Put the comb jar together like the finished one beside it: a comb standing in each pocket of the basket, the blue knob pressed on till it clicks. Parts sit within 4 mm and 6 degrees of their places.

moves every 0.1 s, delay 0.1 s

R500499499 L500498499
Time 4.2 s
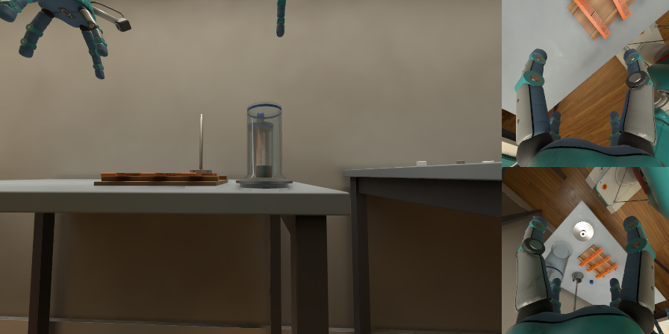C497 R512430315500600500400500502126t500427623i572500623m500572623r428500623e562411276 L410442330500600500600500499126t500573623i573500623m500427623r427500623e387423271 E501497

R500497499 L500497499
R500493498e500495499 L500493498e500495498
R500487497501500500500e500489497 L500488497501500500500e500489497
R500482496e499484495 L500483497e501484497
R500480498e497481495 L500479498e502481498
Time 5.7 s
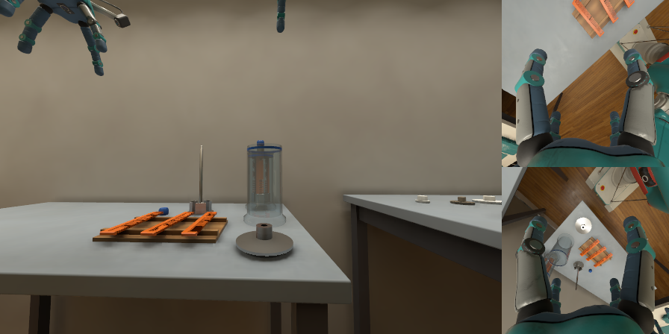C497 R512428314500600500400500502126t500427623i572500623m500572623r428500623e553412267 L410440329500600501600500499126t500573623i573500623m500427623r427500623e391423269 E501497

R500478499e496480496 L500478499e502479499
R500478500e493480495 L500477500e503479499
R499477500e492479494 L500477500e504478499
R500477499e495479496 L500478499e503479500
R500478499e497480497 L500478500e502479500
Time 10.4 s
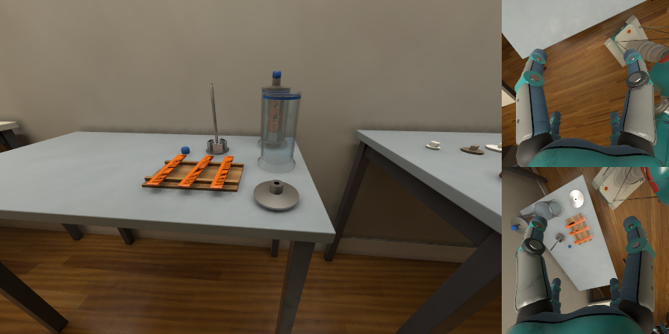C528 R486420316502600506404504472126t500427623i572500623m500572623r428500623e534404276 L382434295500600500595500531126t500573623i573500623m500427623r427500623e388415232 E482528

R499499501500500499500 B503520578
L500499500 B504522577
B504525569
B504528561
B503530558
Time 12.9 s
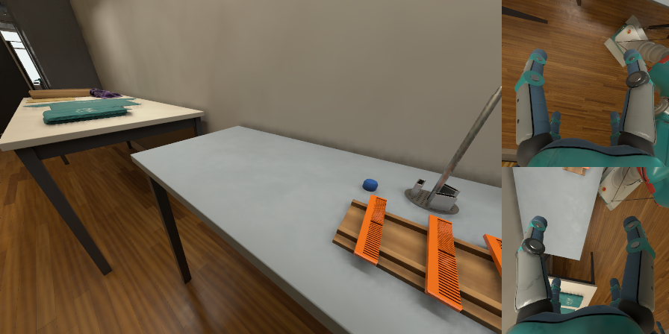C528 R485421314501600504404502471126t500427623i572500623m500572623r428500623e535404276 L382434296500600500595500531126t500573623i573500623m500427623r427500623e389415232 E482528

B548532477
B539531477
L501498497 B528531476
B517531476
R501498496500499500500 B507531475
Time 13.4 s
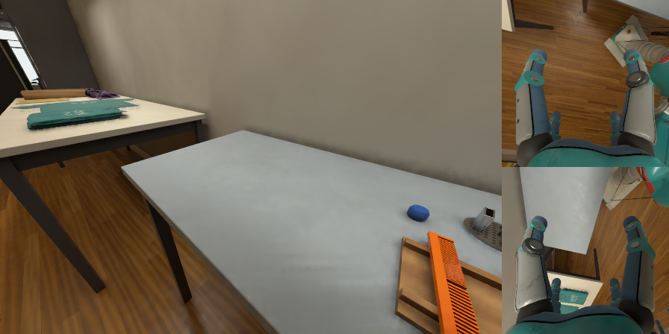C528 R485421314501600503404502471126t500427623i572500623m500572623r428500623e535404275 L382434296500600499595500531126t500573623i573500623m500427623r427500623e389415232 E482528

R501498497 B501531470
B498529474
B498528478
B498527473
B498526462
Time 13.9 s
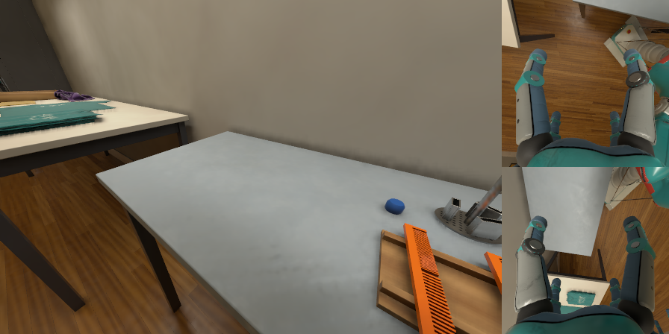C528 R485421314501600503405502470126t500427623i572500623m500572623r428500623e535404276 L382434296500600500595500531126t500573623i573500623m500427623r427500623e389415233 E482528

R501498498499500501500 L503498500 B497525456
R498499497498499502500 B498523450
R498499498 B498521445
R500499499500500500500 L499499500 B498520435
L502499501 B498518430
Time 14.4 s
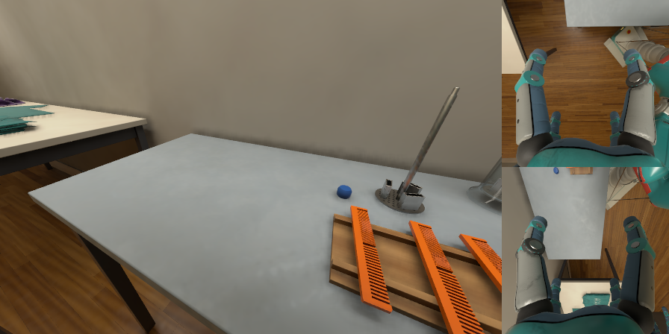C528 R484421313500600502405500469126t500427623i572500623m500572623r428500623e534404278 L382434296500600500595500531126t500573623i573500623m500427623r427500623e388415230 E482528

B499515429
B500513425
B500510420
R501499501 L501499501 B500508417
B501506418
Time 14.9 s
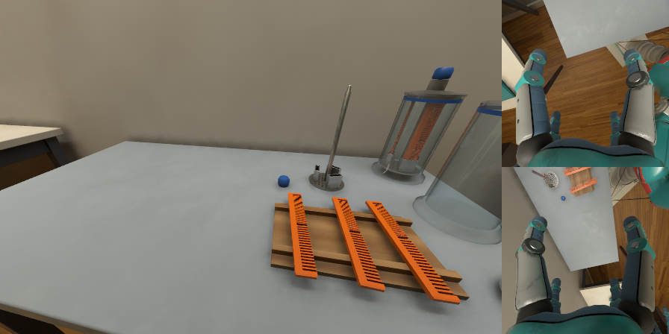C528 R485421313500600502405500470126t500427623i572500623m500572623r428500623e536404276 L383434296500600500595500531126t500573623i573500623m500427623r427500623e389415233 E482528

L500499500 B502503421
B502500422
B502498424
R501499500 B503496428
B503494434
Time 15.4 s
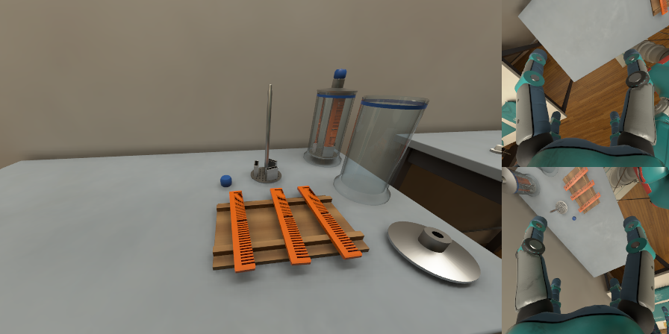C528 R485421313500600502405500470126t500427623i572500623m500572623r428500623e536404276 L383434296500600500595500531126t500573623i573500623m500427623r427500623e389415233 E482528

B502492440
L500499499 B502490448
B501487456
B500486465
R499499499 B500484472
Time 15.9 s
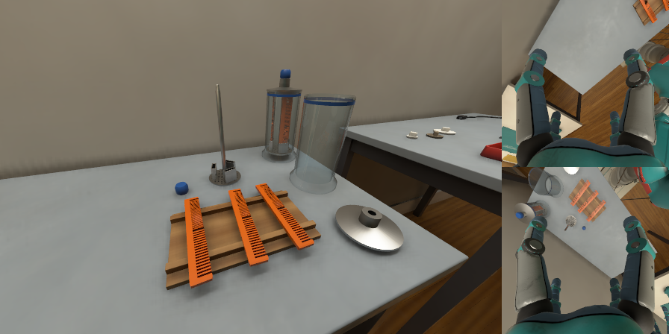C528 R485421314500600502405500470126t500427623i572500623m500572623r428500623e536404276 L383434296500600500595500531126t500573623i573500623m500427623r427500623e389415233 E482528

L500498498 B500483479
L500498498 B500482488
hold
hold
hold
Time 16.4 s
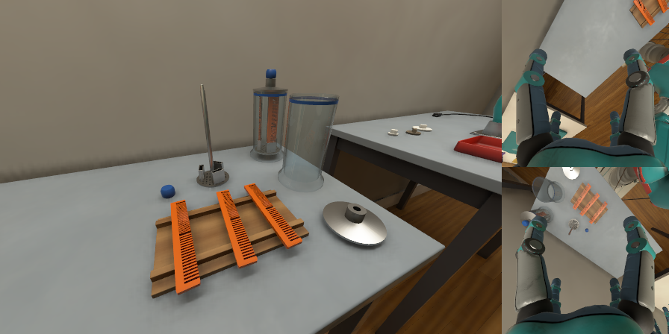C528 R485421313500600502405500470126t500427623i572500623m500572623r428500623e536404276 L383434296500600500595500531126t500573623i573500623m500427623r427500623e389415233 E482528

R500499500
hold
hold
hold
hold
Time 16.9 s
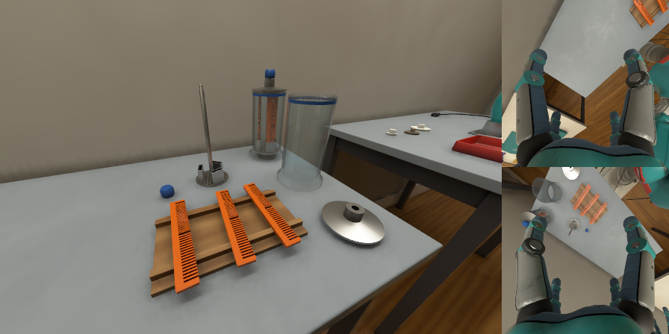C528 R485421313500600502405500470126t500427623i572500623m500572623r428500623e535404276 L383434296500600500595500531126t500573623i573500623m500427623r427500623e389415233 E482528

hold
B500500500
B503500492
B510500478
B514499467
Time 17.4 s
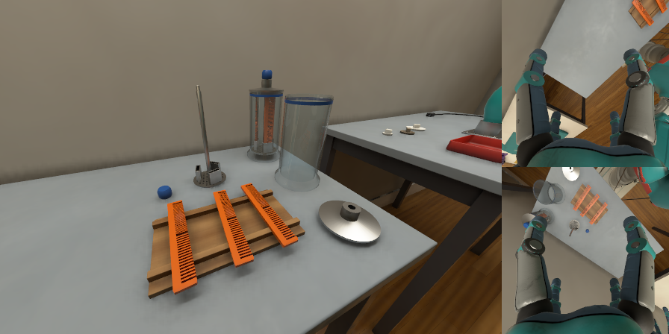C528 R485420313500600502405500470126t500427623i572500623m500572623r428500623e535404277 L383433295500600500595500531126t500573623i573500623m500427623r427500623e388415234 E482528

B514499469
L500499500 B509499481
L500497496
hold
hold
